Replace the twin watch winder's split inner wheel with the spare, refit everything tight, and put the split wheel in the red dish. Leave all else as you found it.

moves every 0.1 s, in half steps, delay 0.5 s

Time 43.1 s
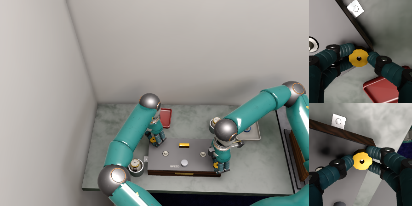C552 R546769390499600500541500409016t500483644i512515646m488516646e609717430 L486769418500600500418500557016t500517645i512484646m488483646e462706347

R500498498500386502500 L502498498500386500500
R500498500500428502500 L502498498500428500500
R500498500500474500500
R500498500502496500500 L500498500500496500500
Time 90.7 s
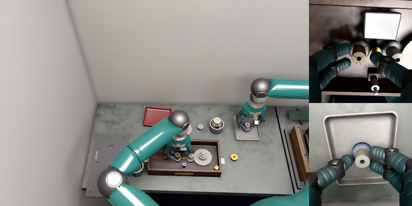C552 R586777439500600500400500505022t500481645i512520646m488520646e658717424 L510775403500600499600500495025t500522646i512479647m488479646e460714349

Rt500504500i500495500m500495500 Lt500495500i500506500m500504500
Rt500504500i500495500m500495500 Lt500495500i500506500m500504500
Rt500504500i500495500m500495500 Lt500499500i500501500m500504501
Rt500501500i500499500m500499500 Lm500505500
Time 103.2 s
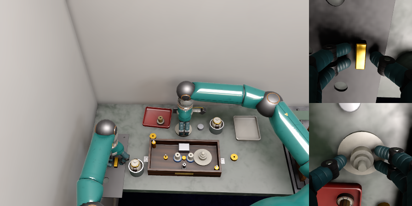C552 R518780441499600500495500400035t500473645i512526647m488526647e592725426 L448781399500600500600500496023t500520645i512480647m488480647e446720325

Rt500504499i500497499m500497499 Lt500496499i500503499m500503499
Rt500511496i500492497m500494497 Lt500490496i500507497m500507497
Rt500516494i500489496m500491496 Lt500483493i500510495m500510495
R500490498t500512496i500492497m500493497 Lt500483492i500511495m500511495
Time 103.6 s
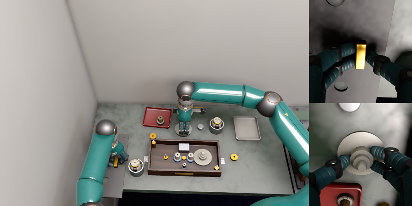C552 R518780441499600500495500400026t500478645i512521647m488520647e592725426 L448781399500600500600500496012t500515646i512486647m488486647e446720325

R500474498i500491497m500492497 Li500512495m500512495
R495452495m500492498
R490434485e488460485
R481432466t500512496i500489497m500491498
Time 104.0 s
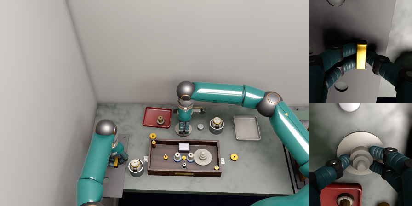C552 R518780441499600500495500400024t500479645i512519647m488519646e592725426 L448781399500600500600500496010t500514646i512488647m488488647e446720325

R471440447t500514495i500488496m500489496
R461458431t500516495i500487496m500488496
R453476417
R452490416t500515494
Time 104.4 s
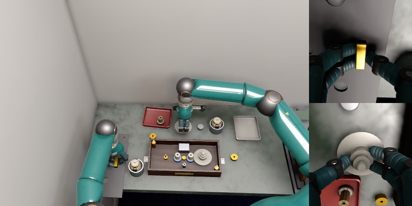C552 R517771439499600499495499400023t500479645i512519647m488519646e590720424 L448781399500600500600500496009t500513645i512488646m488488646e446720325

R455498421
R461504431500502500500e462492469
R466508442
R474514455
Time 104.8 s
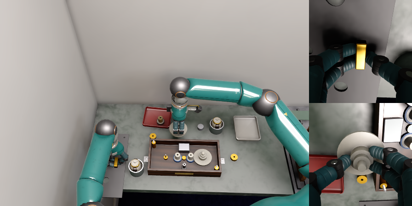C552 R509761425499600500495500400022t500480645i512519647m488518646e583715418 L448781399500600500600500496009t500513645i512488646m488488646e446720325

R484522470
R490522483
R495518495
R500512498
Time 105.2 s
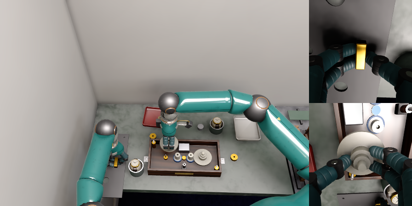C552 R501761412499600500495500400022t500480645i512519647m488518646e576714413 L448781399500600500600500496009t500513645i512488646m488488646e446720325

hold
hold
hold
R500504502498500498500
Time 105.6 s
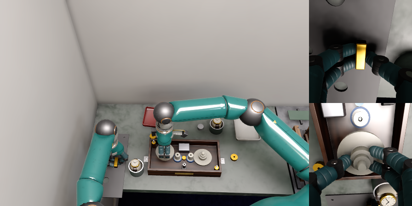C552 R498766406499600500495500400022t500480645i512519647m488518646e572716411 L448781399500600500600500496009t500513645i512488646m488488646e446720325

R502508502496500497500
R502510500
R502510500
R502510500
R502510502
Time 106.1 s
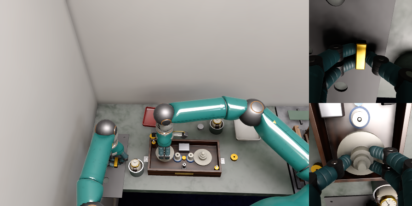C552 R498767406499600500495500400022t500480645i512519647m488518646e572717411 L448781399500600500600500496009t500513645i512488646m488488646e446720325

R500510500
R500510500
hold
hold
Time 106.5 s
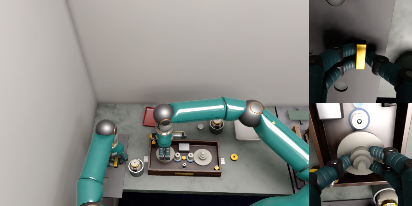C552 R498769406501600498495498400022t500480645i512519647m488518646e572718411 L448781399500600500600500496009t500513645i512488646m488488646e446720325

hold
R500506500t500524489i500479492m500481493 Lt500475487i500519491m500519491
R500512500t500535480i500470486m500472487 Lt500465477i500528485m500528485
R500514500t500535479i500469485m500472486 Lt500465476i500529484m500529484
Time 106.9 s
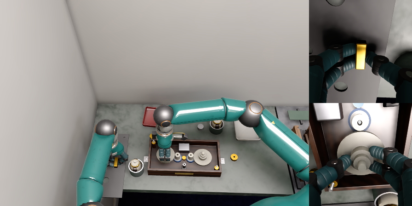C552 R498771406501600498495498400022t500480645i512519647m488518646e572719412 L448781399500600500600500496009t500513645i512488646m488488646e446720325

R500512500t500535479m500471486
R500510500i500468484
R500508500t500534480 Lt500466477
hold
hold
